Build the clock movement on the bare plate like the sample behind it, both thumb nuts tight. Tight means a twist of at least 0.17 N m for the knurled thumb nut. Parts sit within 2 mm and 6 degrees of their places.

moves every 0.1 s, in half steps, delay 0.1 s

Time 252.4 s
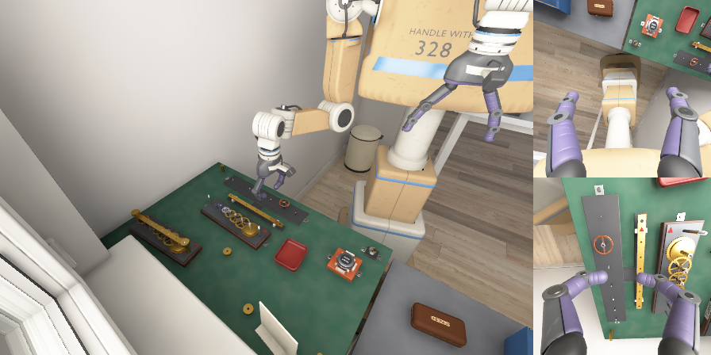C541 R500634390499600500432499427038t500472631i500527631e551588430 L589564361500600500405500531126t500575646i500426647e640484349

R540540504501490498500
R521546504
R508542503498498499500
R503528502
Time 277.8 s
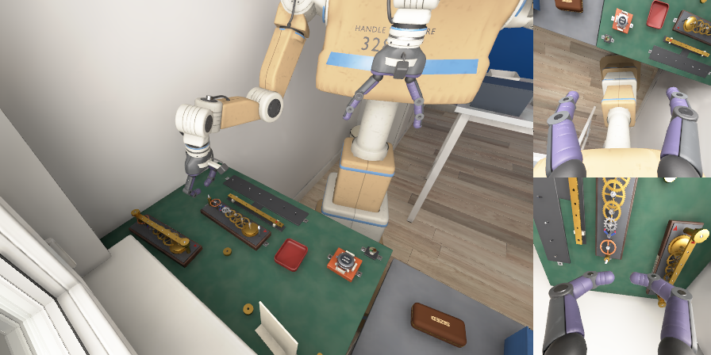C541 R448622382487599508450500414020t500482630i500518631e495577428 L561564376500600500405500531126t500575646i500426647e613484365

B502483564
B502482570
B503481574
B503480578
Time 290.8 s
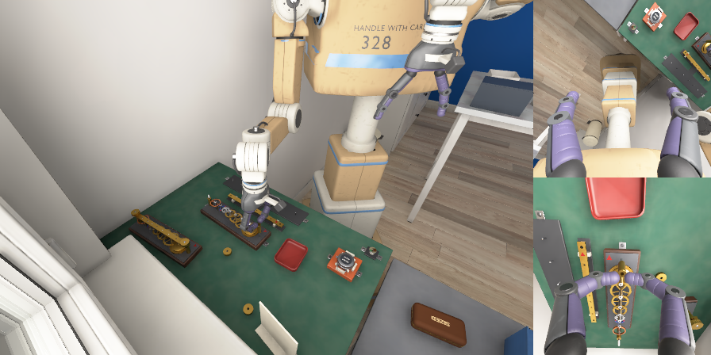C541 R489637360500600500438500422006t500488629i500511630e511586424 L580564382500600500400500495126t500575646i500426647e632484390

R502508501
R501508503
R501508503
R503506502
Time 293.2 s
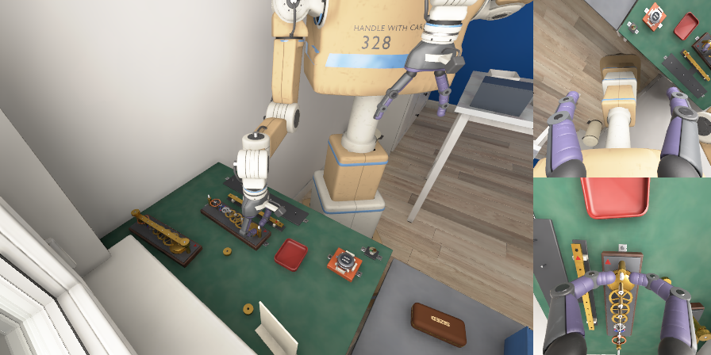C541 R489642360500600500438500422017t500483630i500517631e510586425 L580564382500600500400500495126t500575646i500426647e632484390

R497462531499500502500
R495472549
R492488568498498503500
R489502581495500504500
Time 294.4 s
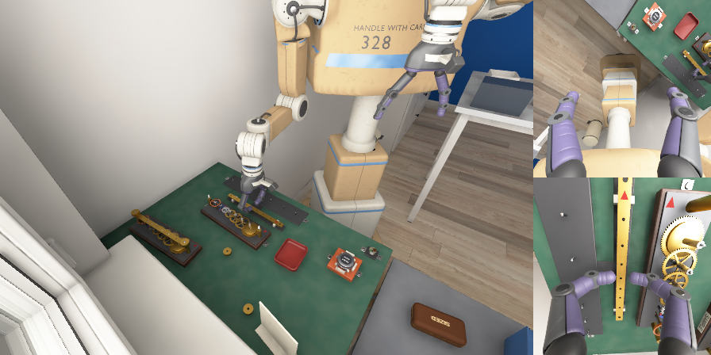C541 R484649388496600495438494421017t500483630i500517631e518588451 L580564382500600500400500495126t500575646i500426647e632484390

R502506501
hold
hold
hold
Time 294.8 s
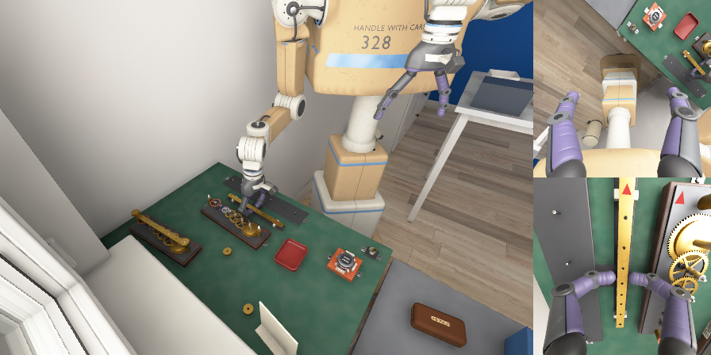C541 R484652388496600494439493421017t500483630i500517631e517588452 L580564382500600500400500495126t500575646i500426647e632484390

R502496501t500505500i500495500
R500494500
Rt500505500i500495500
Rt500499499i500499499
R502498501t500501498i500496497
Rt500502497i500494496
Ri500495498
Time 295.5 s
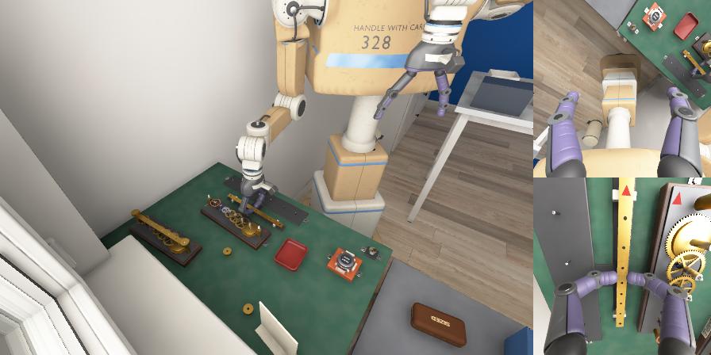C541 R484651388496600494438493421009t500486630i500512630e517588451 L580564382500600500400500495126t500575646i500426647e632484390

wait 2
R503496502t500502499
R503490502
R501480503
R493462496t500504499i500494497
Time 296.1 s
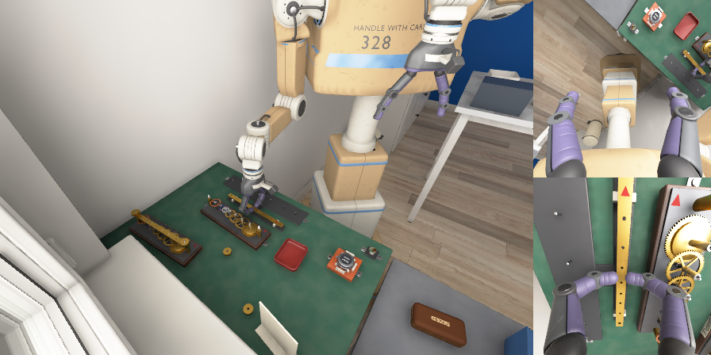C541 R484650388496600494438493421008t500487629i500512630e517588451 L580564382500600500400500495126t500575646i500426647e632484390

R484446488503500499500
R469440478504500498500t500505498i500493497
R455442466505500496500
R448456462507500497500
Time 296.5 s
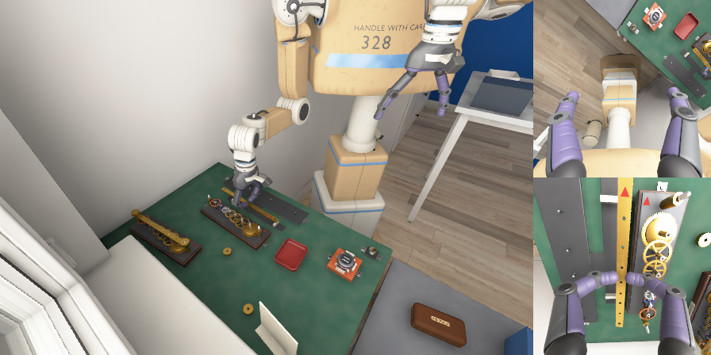C541 R479640384498600496438495421008t500487630i500511631e518589444 L580564382500600500400500495126t500575646i500426647e632484390

R448470462507500497500t500505497i500493496
R462486474
R478498486503500499500
R492504495
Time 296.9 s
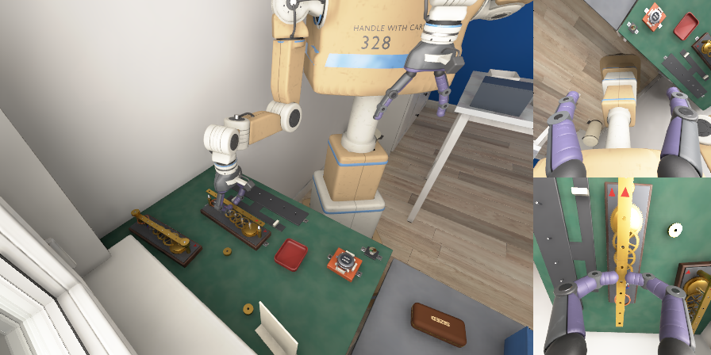C541 R469635376500600500438500421008t500487630i500512631e510587431 L579564382500600500400500495126t500575646i500426647e632484390

R500502500
hold
R501498503
hold
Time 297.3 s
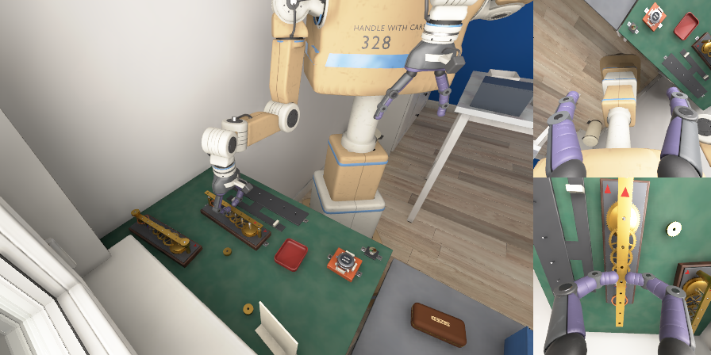C541 R468636376500600500439500421008t500487630i500512631e508587430 L580564382500600500400500495126t500575646i500426647e632484390

hold
R503496502
hold
R502496504500502500500
hold
R502496504
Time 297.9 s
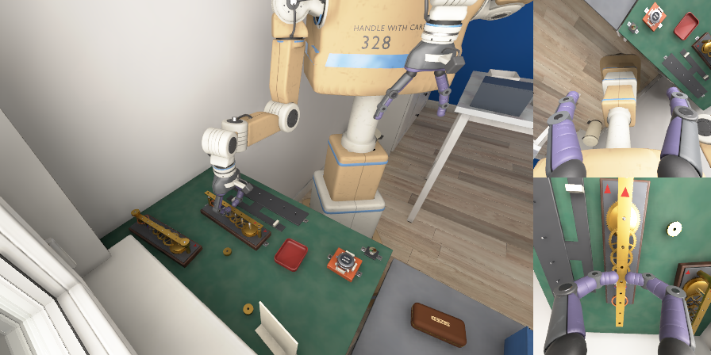C541 R468637376500600500438500421008t500487630i500512631e508587430 L580564382500600500400500495126t500575646i500426647e632484390

R502500504
R503504502
R502506501
R501506503
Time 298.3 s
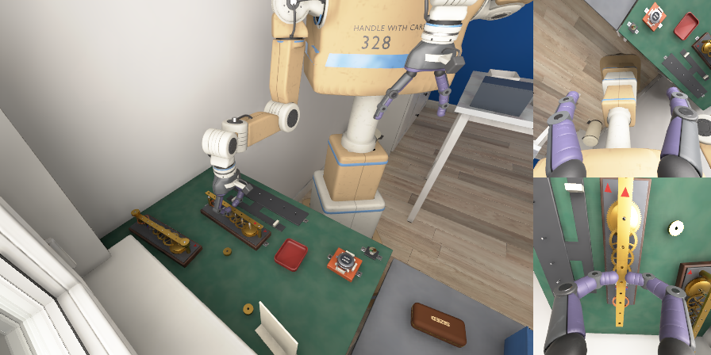C541 R469638376500600501438500422008t500487630i500512631e508587430 L580564382500600500400500495126t500575646i500426647e632484390

R501508503
R503508502
R503506502
R502506501
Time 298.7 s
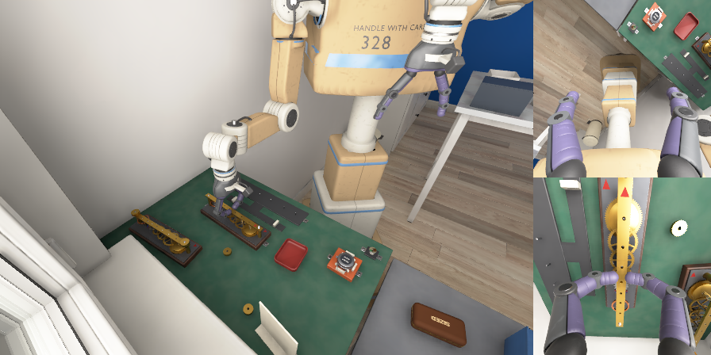C541 R468640376500600501438500422008t500487630i500512631e508587431 L580564382500600500400500495126t500575646i500426647e632484390

hold
hold
hold
Rt500502499i500496498
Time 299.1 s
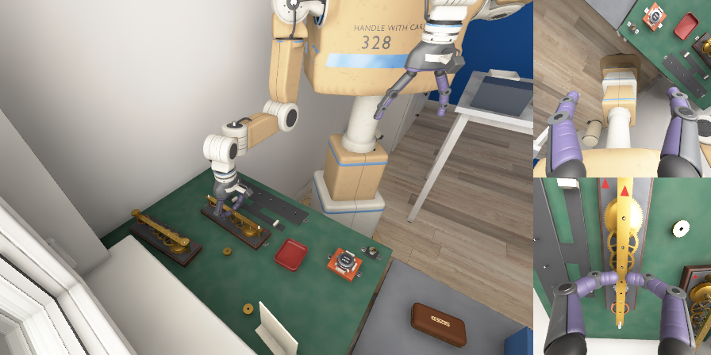C541 R468641376500600501438500422008t500487630i500512631e507587431 L580564382500600500400500495126t500575646i500426647e632484390

Rt500500501i500499500
Rt500498500i500502500
Rt500496500i500505500
Rt500489500i500512500
Rt500491500i500510500
Rt500495500
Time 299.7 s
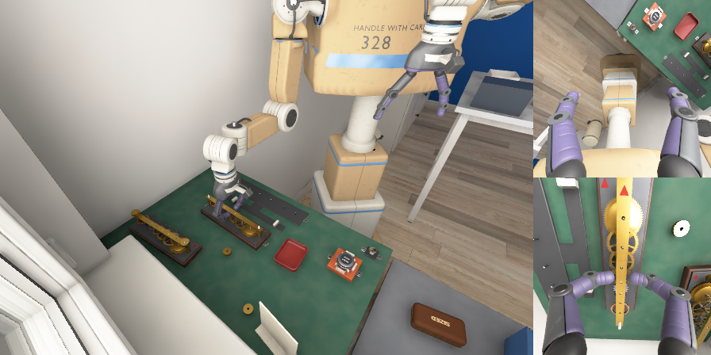C541 R468641376500600501438500422019t500481630i500516631e507587431 L580564382500600500400500495126t500575646i500426647e632484390

hold
hold
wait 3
R502492504
R502486504
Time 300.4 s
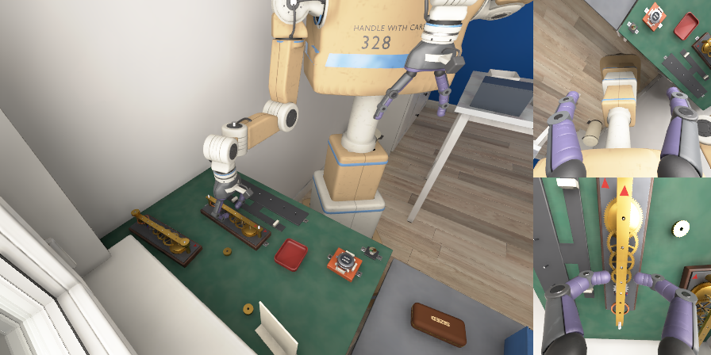C541 R468641376500600501438500422030t500476630i500523631e507587431 L580564382500600500400500495126t500575646i500426647e632484390

R501476498500494500500
R501464491500486500500
R500462481498470499500
R499472468498450499500
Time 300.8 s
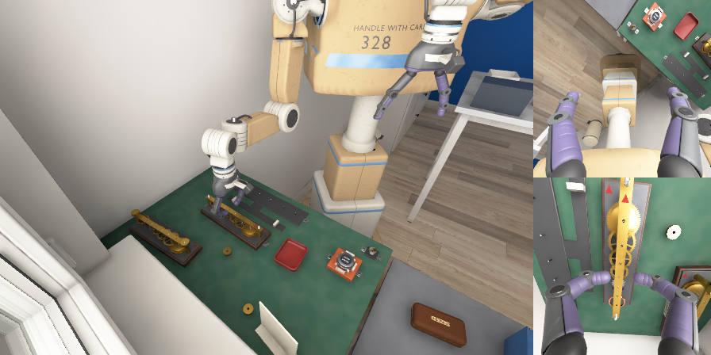C541 R468636375500600500444500417030t500476630i500523631e508587429 L580564382500600500400500495126t500575646i500426647e632484390

R498486456500436500500
R495502445500428500500
R494516442500426500500
R494530439498424499500
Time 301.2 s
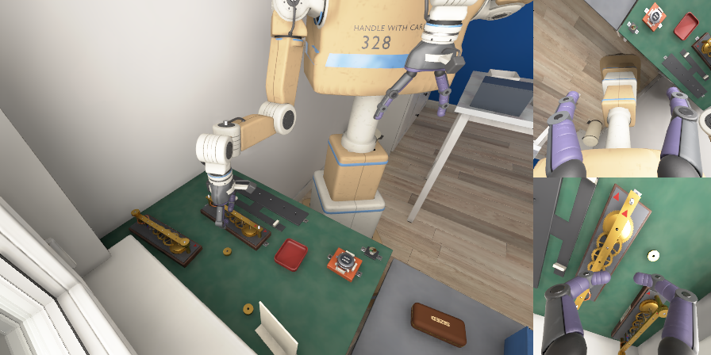C541 R468634366500600500483500401030t500476630i500523631e504584421 L580564382500600500400500495126t500575646i500426647e632484390

R496536443498428499500
R496534450498430499500
R497526465498442499500e449466468
R500514478497462501500e465474477
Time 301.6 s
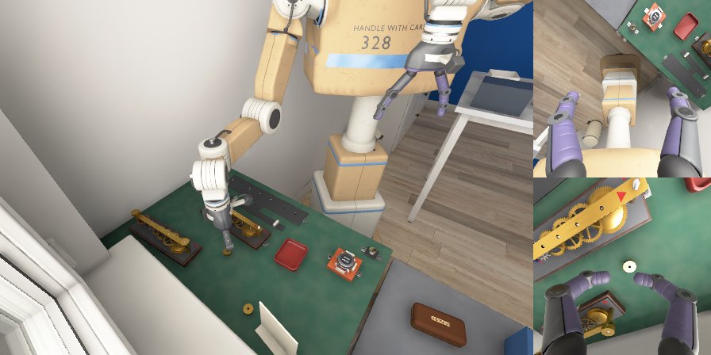C541 R466643352500600501543501410030t500476630i500523631e494578412 L580564382500600500400500495126t500575646i500426647e632484390

R502506489496480500500
R501500498498492499500
hold
hold
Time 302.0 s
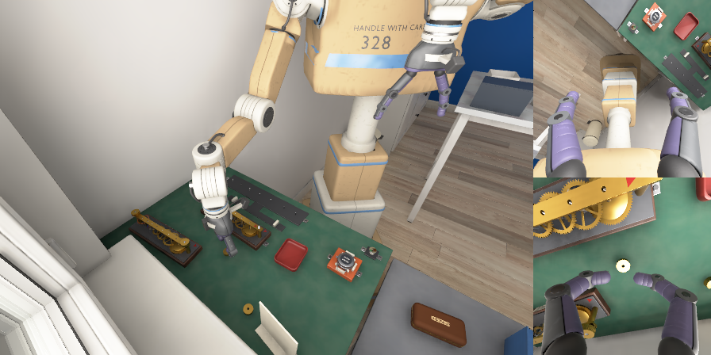C541 R466645349500600501555500416030t500476630i500523631e489575409 L580564382500600500400500495126t500575646i500426647e632484390

hold
R503504502
R503512502
R503522502497500501500
R504530500
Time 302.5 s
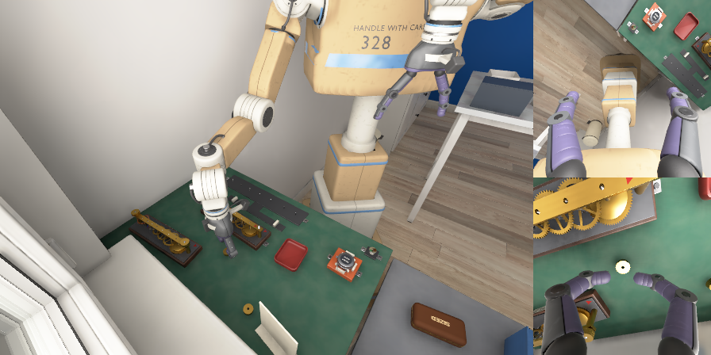C541 R466647349501600501555500416030t500476630i500523631e488574409 L580564382500600500400500495126t500575646i500426647e632484390

R503524502
R503512502499502502500
hold
R502498504
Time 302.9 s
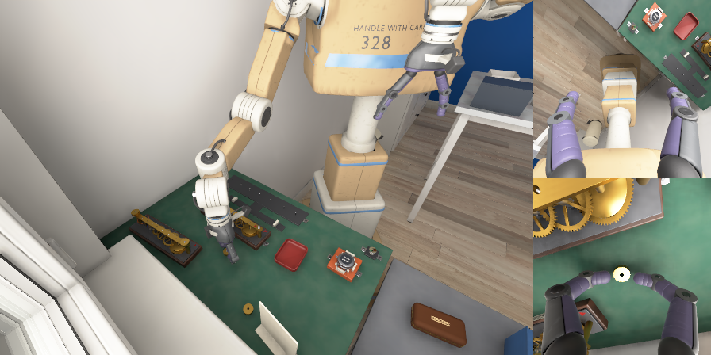C541 R466652349500600500555499416030t500476630i500523631e487573409 L580564382500600500400500495126t500575646i500426647e632484390

R502496504
hold
Rt500506500i500495500
hold
Rt500505500i500495500
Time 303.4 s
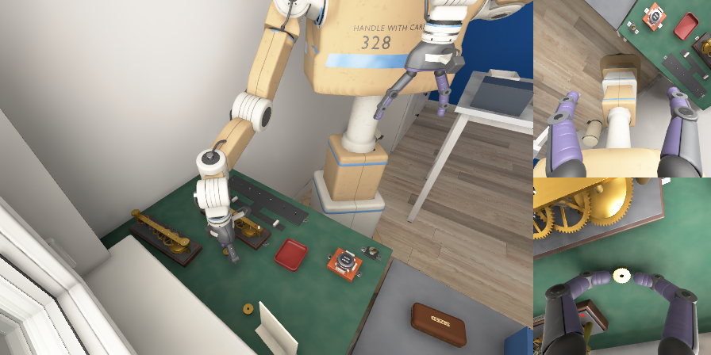C541 R466653349500600499554499416030t500477630i500523631e487574409 L580564382500600500400500495126t500575646i500426647e632484390

R503494502t500503500i500495500
Rt500497500i500498500
Rt500499498i500497498
R502496504t500501497i500496497
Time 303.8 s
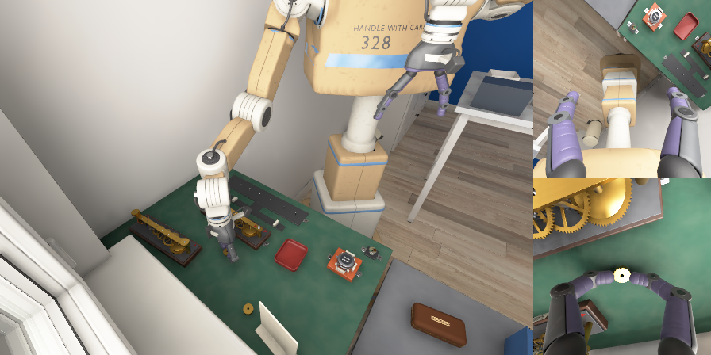C541 R467653349500600499554499416020t500481631i500517631e487574409 L580564382500600500400500495126t500575646i500426647e632484390

Rt500504498i500494497
Ri500495499
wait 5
R502496504
R502490504
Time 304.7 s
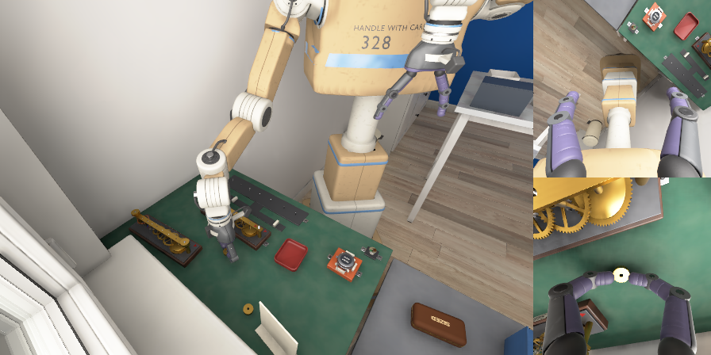C541 R467653349500600499554499416018t500481629i500516630e487574409 L580564382500600500400500495126t500575646i500426647e632484390

R502482504
R499468509500498500500t500504499i500494497
R497456519
R491446537500496500500
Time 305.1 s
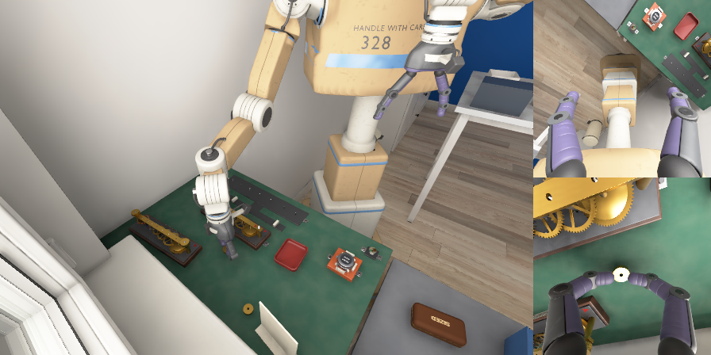C541 R466649350500600499554500416017t500482630i500515630e488575410 L580564382500600500400500495126t500575646i500426647e632484390

R482438555500494500500
R475442569501492498500
R469452578501492498500
R469466582503494499500
